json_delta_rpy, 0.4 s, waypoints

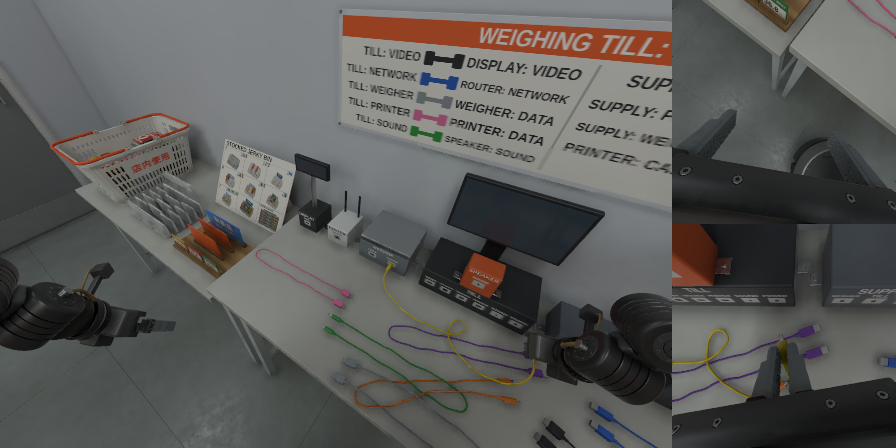R 372 -439 96, 47 -17 -87, -34 -94 0, 10. L 414 424 137, 41 -8 -91, -17 -98 0, 110. Base. Head 0 42. Camera 134 0 685, 74 0 -67, 0 -100 0

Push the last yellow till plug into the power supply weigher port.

{"right": {"position": {"x": -49.9, "y": -68.4, "z": -29.3}, "rotation": {"roll": -0.1, "pitch": -0.4, "yaw": -12.4}, "grip": 0.00}, "left": {"position": {"x": -0.1, "y": 0.0, "z": 0.0}}}
